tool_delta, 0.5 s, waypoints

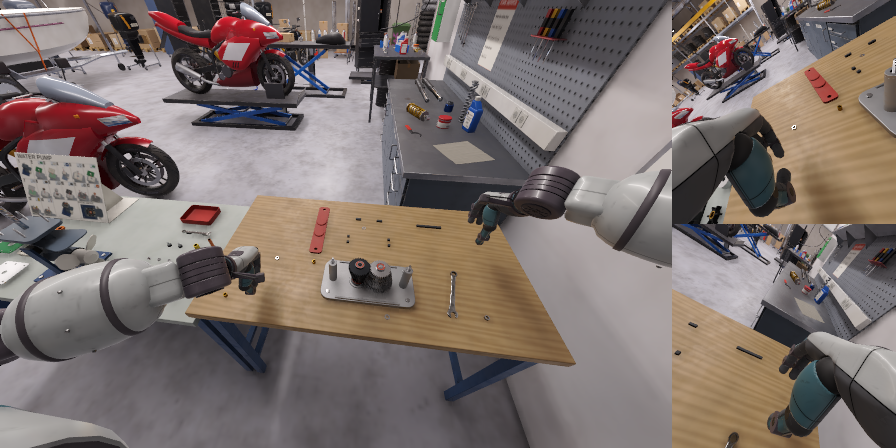R 439 492 484, 1 100 0, 29 -1 96, 68, tips 21 13 153, 34 102 155, 9 102 154. L -243 593 367, 1 100 1, 8 1 -100, 10, tips 24 -36 133, 26 -79 135, 9 -54 93. Base. Camera 670, 0 70 72, 100 0 0

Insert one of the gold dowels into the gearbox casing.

R500500499500500500501t500500500i500500500m500500500 L380505547500500492500t500500500i500500500m500499500 B500500500
